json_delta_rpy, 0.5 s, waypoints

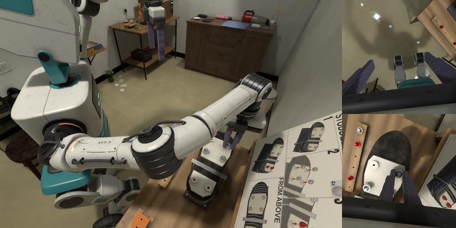R 576 -336 168, 0 0 -100, 77 -64 0, 18. L 433 81 387, 0 0 -100, 0 -100 0, 128. Base. Camera 251 -575 660, 25 67 -70, 93 -36 0

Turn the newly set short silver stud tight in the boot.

{"right": {"position": {"x": 0.9, "y": -0.6, "z": 0.7}, "grip": 0.27}, "left": {"position": {"x": 0.0, "y": -0.1, "z": 0.0}}, "base": {"forward": 0.1, "left": -0.1, "turn_left": 0.0}}
